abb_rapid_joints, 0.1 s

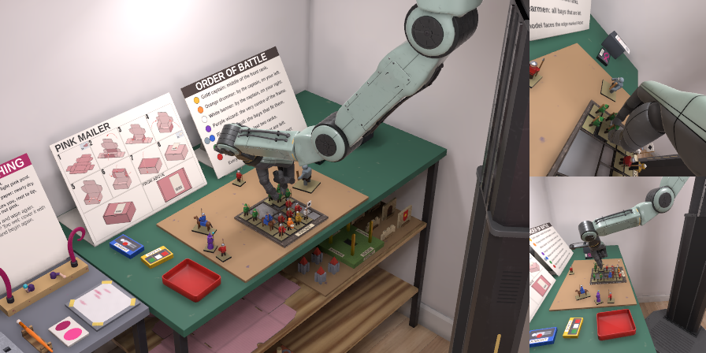R joints 31 28 48 -38 -97 101, 430 -366 69, -20 9 -98, -69 -72 8, 1, tips 20 41 148, 22 69 150, 8 54 76, -13 51 68. Torso joints 830. Base. Camera 287 1518 1370, 8 -83 -55, -100 -9 -1
MoveAbsJ [31.2,28.2,47.9,-37.9,-96.9,101.3], vmax, fine, tool0;
g_MoveTo 1.1;
Set_thumb [19.6,41.0,148.3];
Set_index [21.6,68.7,149.7];
Set_middle [8.4,53.9,76.2];
Set_ring [-13.4,50.9,68.0];
Set_torso [830.4];
Set_base [0.0,0.0,0.0];

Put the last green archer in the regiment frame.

MoveAbsJ [31.3,28.3,47.6,-37.9,-96.5,101.2], vmax, fine, tool0;
g_MoveTo 0.6;
Set_thumb [20.5,50.4,145.2];
Set_index [22.7,60.3,146.9];
Set_middle [8.4,53.4,76.3];
Set_ring [-13.3,50.5,68.3];
Set_base [-0.1,0.0,0.0];
